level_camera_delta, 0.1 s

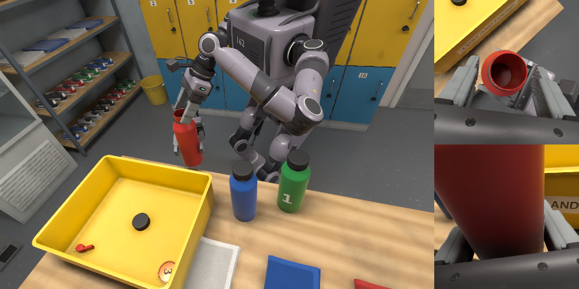R -153 539 524, 5 17 -98, -100 0 -5, 74. L -146 402 546, -53 82 -20, -34 0 94, 66. Camera 645, -8 71 70, 99 11 0

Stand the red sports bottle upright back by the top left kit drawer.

R500500500500500500490 L500500500500500500493
